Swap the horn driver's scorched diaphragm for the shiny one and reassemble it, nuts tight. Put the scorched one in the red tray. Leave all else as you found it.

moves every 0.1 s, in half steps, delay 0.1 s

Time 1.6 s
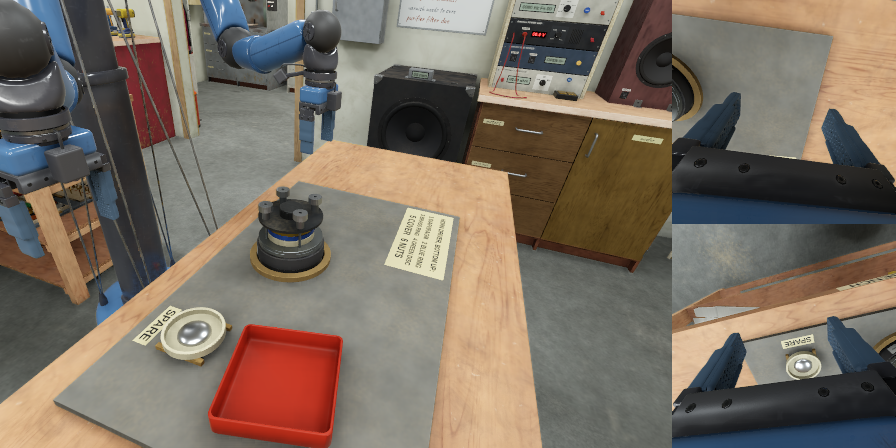C531 R420573357500600500540500592094e380540422 L496573457500600500540500592094e441531513

hold
R500494500 L500494500
R500482500e500484500 L500482500e500484500
R500474500e499470502 L500472500e500470500
R500476500e499472502 L500476500e499472502
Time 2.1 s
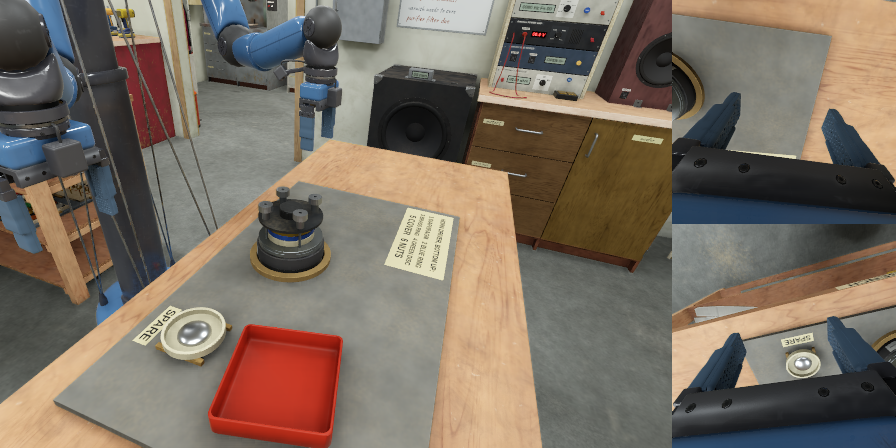C531 R420570357500600500540500592094e380537422 L497569457500600500540500592094e442528513

R499488502e499488502 L499488502e499488502
hold
L500500500
hold
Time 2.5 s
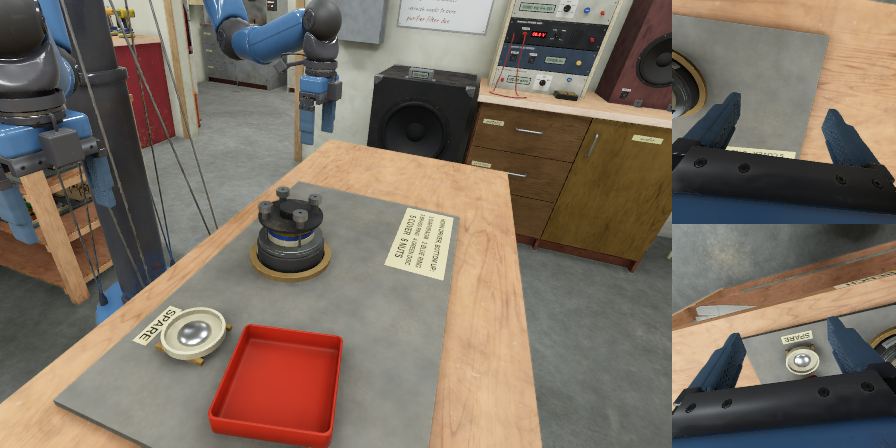C531 R420568357500600500540500592094e380535422 L496568457500600500540500592094e441526513

hold
hold
B502494503
B507484510
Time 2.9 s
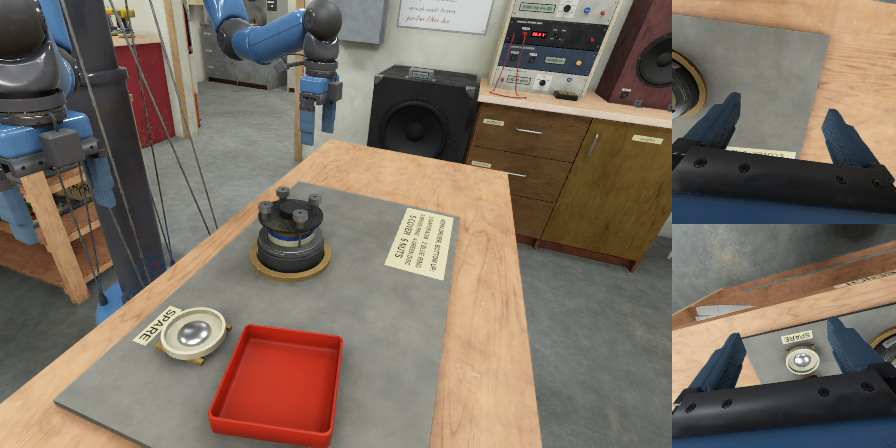C531 R420568357500600499540500592094e380535421 L496568457500600500540500592094e441526512

B513472518
B518461524
B522452529
B525447532
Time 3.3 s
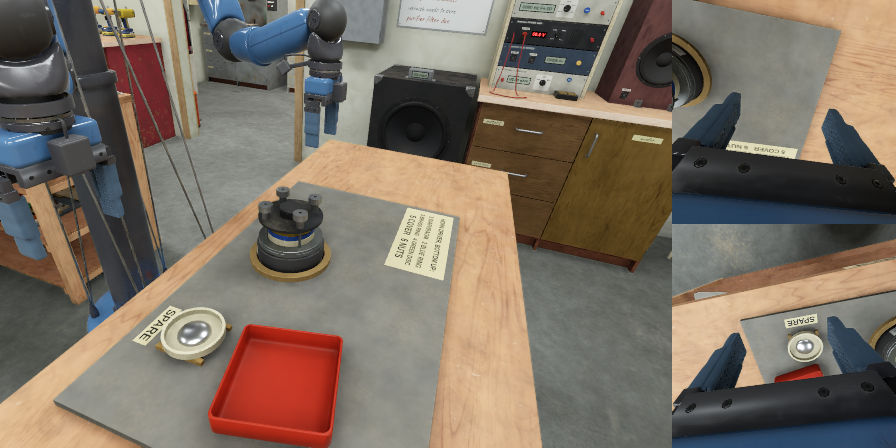C531 R431568343500600499533501594094e387535404 L500568449500600500533500594094e441526500

B526446533
B525447533
B524451532
B521457528
